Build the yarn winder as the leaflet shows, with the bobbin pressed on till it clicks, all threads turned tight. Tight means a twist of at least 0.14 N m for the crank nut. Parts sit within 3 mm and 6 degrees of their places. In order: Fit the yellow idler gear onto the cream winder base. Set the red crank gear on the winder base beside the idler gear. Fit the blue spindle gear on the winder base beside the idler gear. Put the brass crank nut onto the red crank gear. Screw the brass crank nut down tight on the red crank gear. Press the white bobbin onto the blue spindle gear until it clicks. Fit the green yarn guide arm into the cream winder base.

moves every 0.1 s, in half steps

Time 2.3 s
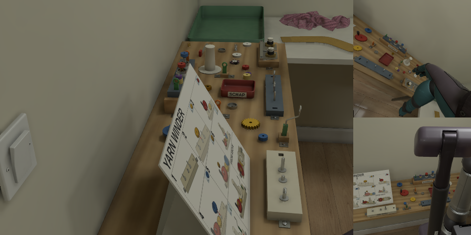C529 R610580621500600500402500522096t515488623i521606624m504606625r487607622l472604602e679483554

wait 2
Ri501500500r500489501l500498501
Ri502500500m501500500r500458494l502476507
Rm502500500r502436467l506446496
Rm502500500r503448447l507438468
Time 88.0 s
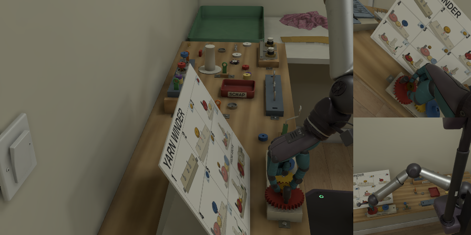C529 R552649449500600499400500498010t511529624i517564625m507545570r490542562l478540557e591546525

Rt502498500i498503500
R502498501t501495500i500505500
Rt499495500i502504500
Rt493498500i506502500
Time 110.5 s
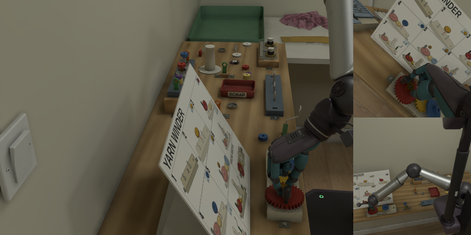C529 R552649449500600499400500498001t500536624i528558626m507545570r490542562l478540557e591546525

Rt510505499
Rt511505499i495493497
Rt512505498i494493497
Rt513505498i493493497
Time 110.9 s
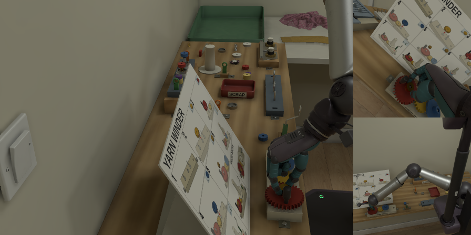C529 R551650449499600499400499498004t503534623i523561626m507545570r490542562l478540557e591546525

Rt514506498i494492497
Rt513507498i495492497
Rt513508498
Rt509507498
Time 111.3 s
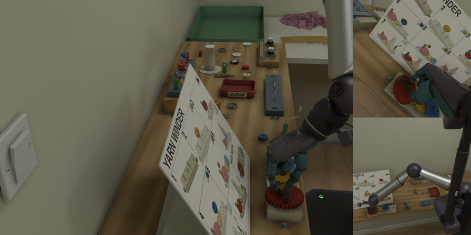C529 R551650450499600500400499498005t506533623i517562625m507545570r490542562l478540557e590546525

Rt508502499i499497498
Rt508494501i499504500
Rt508492501i499508500
hold
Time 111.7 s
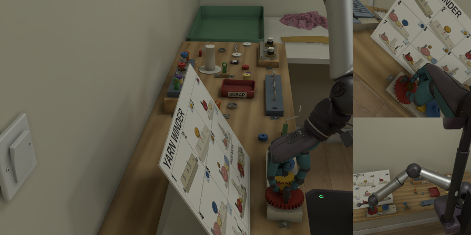C529 R552650449500600499400499498015t513526623i516567625m507545570r490542562l478540557e591546525

hold
hold
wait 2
Rt501500501m500499503r500500502l500499501
Rm500499504l501499503
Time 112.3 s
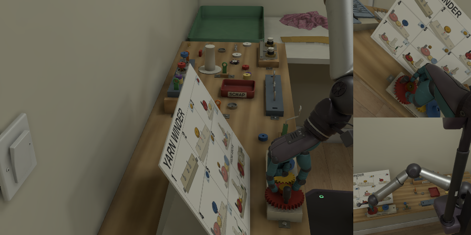C529 R552650449500600499400500498017t514524624i515570625m507544572r490542563l478540557e591546525

Rt501498501i499502500
Rr500499501
R502500501i500501500r500499501
hold
Rr500499501
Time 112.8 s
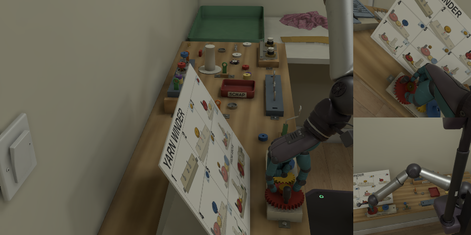C529 R552650449500600499400500498020t515523624i515571625m507544574r490541565l479539560e591547525

R502500504
R502500504r500499501
hold
R502500501
hold
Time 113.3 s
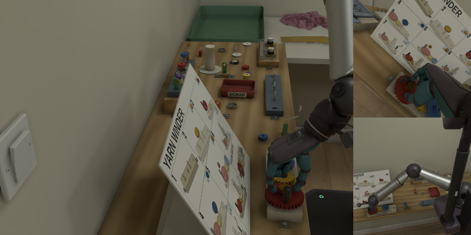C529 R552650449500600499400500498020t515523624i515571625m507544574r490540566l479539560e591547525

hold
R502500501
hold
hold
R502500504
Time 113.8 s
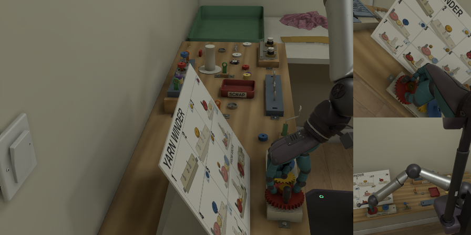C529 R552650449500600499400500498020t515522624i515571625m507544574r490540566l479539560e591547524

hold
R501500503
hold
R502500501
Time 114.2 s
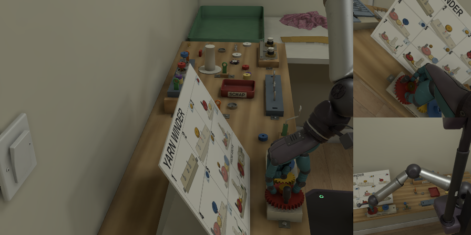C529 R552651449500600499400500498020t515522624i515571625m507544574r490540566l479539560e591547524

hold
hold
R503496502
R502494501
R502492501
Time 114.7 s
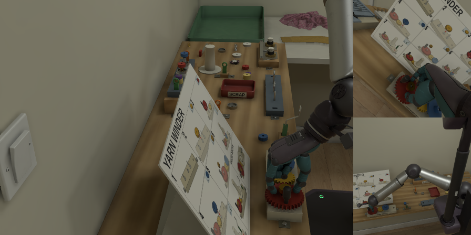C529 R552651449500600499400500498020t515522624i515571625m507544574r490540566l479539560e591547524

R501492503
hold
R502494504
hold
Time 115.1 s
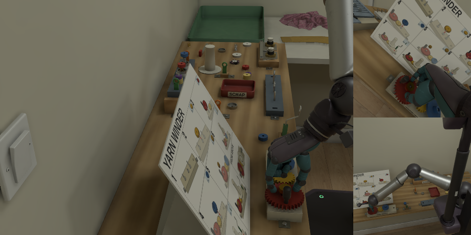C529 R552650449500600499400500498020t515522624i515571625m507544574r490540566l479539560e591547525

hold
hold
Rt501505500i500496500
hold
Rt500505500i499496500
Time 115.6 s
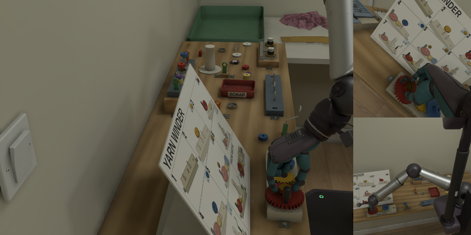C529 R552650449500600499400500498014t515527624i515568625m507544574r490540566l479539560e591546525

Rt500504500i500496500
Rt500504500i500496500
Rt500499500i500495500
Rt500502499i500498499
Rt500507498i501494498m500500499r500500499l500500499
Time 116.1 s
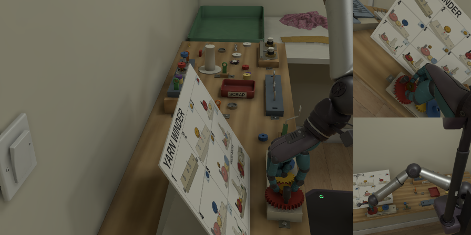C529 R552650449500600499400500498012t515528624i515565625m507544574r490540566l479539560e591546525

R502498501t501512497i502490497m500500497r500500497l500500497
Rt501513497i502488497
Rm500500497r500500497
Rm500500497r500500497l501500498
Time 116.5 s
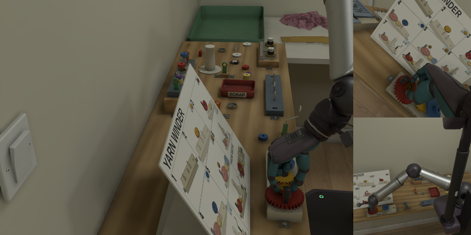C529 R552650449500600499400500498010t515529624i516564625m507544571r491540562l479539557e591547525

Rm500500497l501501498
Rm500500497r500500497l501501498
Rm500500497r500500497l500500498
hold
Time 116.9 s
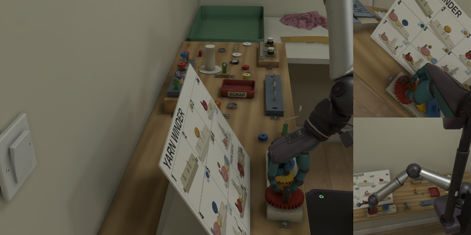C529 R552650449500600499400500498010t515529624i516564625m507544567r491540559l479540554e591547525

Rm500500497r499501498l500500498
hold
Rm500500497r499501498l500501498
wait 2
Rt501506499i501494499
Rt501500500i501500500m500500501r500500501l500500501
Rt500498500i500502500
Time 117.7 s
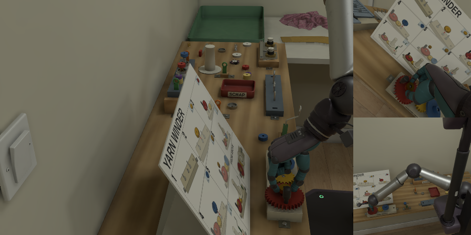C529 R552650449500600499400500498011t515528625i516565625m507544564r490541557l478541552e591547525

Rt500496500i500504500
hold
Ri500502500
Rm500500505r500500502l500500502
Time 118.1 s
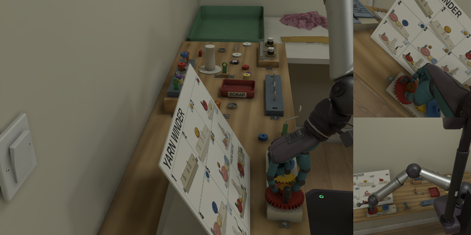C529 R552650449500600499400500498016t515525625i516568625m507544564r490541558l478541553e591547525

Rt500499500i500501500m500500506r500501504
Ri499501500m499500506r500499506l501498504
Rm499500505r500500503
Rm500500502r500500502l500500503
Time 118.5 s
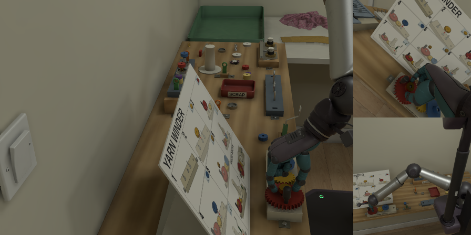C529 R552650449500600499400500498017t515524624i515570625m506543572r490540563l479539557e591547525

Rm500500502r500500502l500500502
Rm500500502
Rr500500502l501500501
R502498504500486500500r500500502l501500501
R501498503500462500500
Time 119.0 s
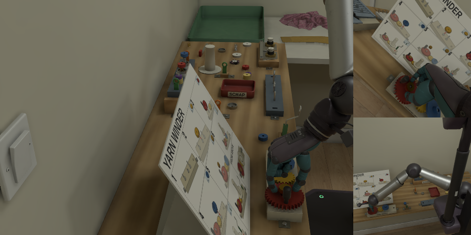C529 R552650449500600499400500494017t515524624i515570625m506543574r490540566l479539559e590546525

R501498503500440500500
R502498501499428502500l500500501
R503498502499424502500
R503498502499422502500
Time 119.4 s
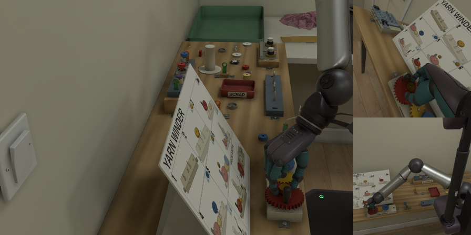C529 R552650449499600499411499454017t515524624i515570625m506543574r490540566l479539560e586541531

R505498503500434500500
R502498504500458500500
hold
hold
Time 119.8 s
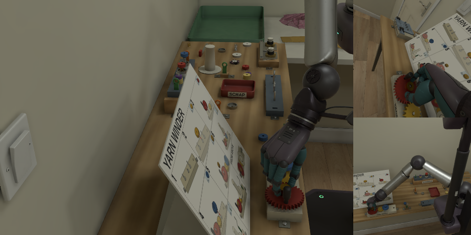C529 R552650449499600499425499434017t515524624i515570625m506543574r490540566l479539560e581539536

hold
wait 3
Rt500505500i500495500
hold
Rt500505500i500495500
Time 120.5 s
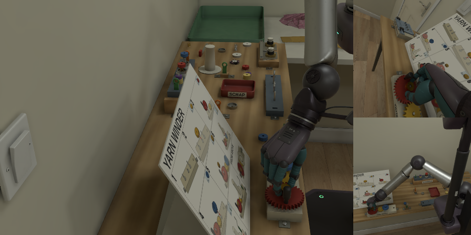C529 R552650449499600499425499434013t515527625i515567626m506543574r490540566l479539560e581539536

Rt500505500i501494500
Rt500504499i501495499r500500499l500500499
Rt500508498i501492498m500500497r500500497l500500497
Rt501509497i501491497l501500497
Rt501511497i501489497m500500497r500500497
Rt501511497m500500497r500500497l501501498
Ri502489497m500500497l501500498
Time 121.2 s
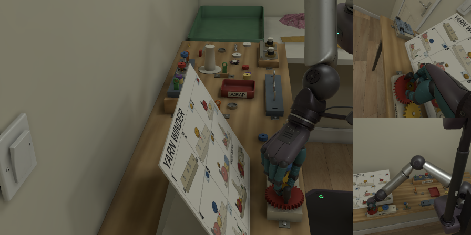C529 R552650449499600499425499434010t515529624i515565625m506543570r490540562l479540556e581539536

Rt501511497m500500497r500500497l500500498
Rt501512497i502488497m500500497r500500497l500500498
Rm500500497l500500498
Rm500500497r500501497l500501498
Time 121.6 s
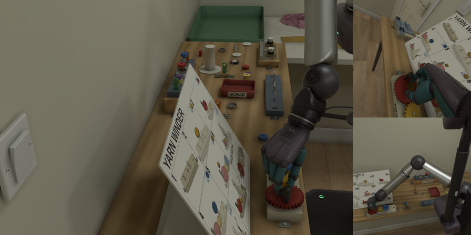C529 R552650449499600499425499434010t515529624i515565626m506544566r490540559l479540553e581539536

Rm500500497l500501498
Rt501513497i502487496m500501498
Rm500501498r500501499l500501499
hold
Rm500501499l500501499
Rt501514496i502486496r499501499
